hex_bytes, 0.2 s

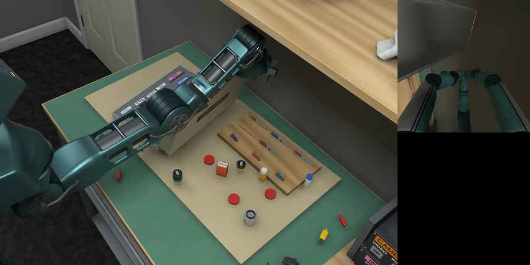R 223 787 970, 60 57 56, 68 -73 1, 0, tips 0 -8 152, 6 4 152, -8 5 152. Base. Camera 1900, 1 75 67, 100 -1 0

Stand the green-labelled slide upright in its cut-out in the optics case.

92789E7C276E8C64F9FFF800800800800800800800800800800800800
